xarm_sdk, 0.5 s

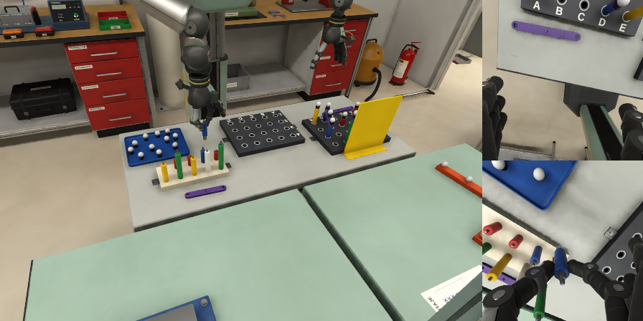R 520 -288 990, -3 6 -100, -51 86 7, 11, tips 0 -17 145, 23 80 145, 0 12 146, -23 80 145. L 415 318 1052, 0 0 -100, 0 -100 0, 126, tips 0 76 145, 23 -74 147, 0 -74 147, -23 -74 147. Base. Camera 1276 -611 1540, -64 40 -65, 50 87 4
right.set_servo_cartesian([520.0, -288.3, 989.6, 176.1, 0.5, -149.2])
right.set_gripper_position(72)
right.move_thumb(0.0, -16.6, 144.6)
right.move_index(23.0, 79.7, 144.5)
right.move_middle(0.0, 11.9, 146.1)
right.move_ring(-23.0, 79.7, 144.5)
left.set_servo_cartesian([414.5, 317.7, 1052.5, 179.9, 0.1, 0.0])
left.set_gripper_position(850)
left.move_thumb(0.0, 75.7, 144.9)
left.move_index(23.0, -74.0, 146.6)
left.move_middle(0.0, -74.0, 146.6)
left.move_ring(-23.0, -74.0, 146.6)
base.move(0.0, 0.0, 0.0)

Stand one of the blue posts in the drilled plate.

right.set_servo_cartesian([501.7, -167.7, 960.7, 175.9, 0.6, -149.1])
right.set_gripper_position(0)
right.move_thumb(0.0, -1.2, 138.1)
right.move_index(23.0, 78.5, 144.7)
right.move_middle(0.0, -11.2, 134.9)
right.move_ring(-23.0, 78.5, 144.7)
left.set_servo_cartesian([414.3, 318.3, 1052.2, 179.9, 0.1, 0.0])
base.move(-0.1, 0.0, 0.0)
